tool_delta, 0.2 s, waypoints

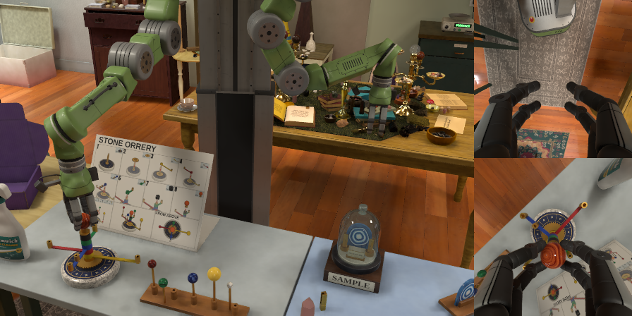R -382 688 987, 0 100 0, -53 0 85, 20, tips 19 -17 144, 18 19 145, -18 17 145, -18 -17 145. L 466 653 1480, 0 100 0, 26 0 97, 40, tips 18 28 147, 18 -28 147, -18 -28 147, -18 28 146. Base. Camera 847, 0 46 89, 100 0 0

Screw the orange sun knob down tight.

R500499498500500500487t500501500i500500501m500499500r500501500 L500500500500500500499i500499499m500499499r500500500 B500500500
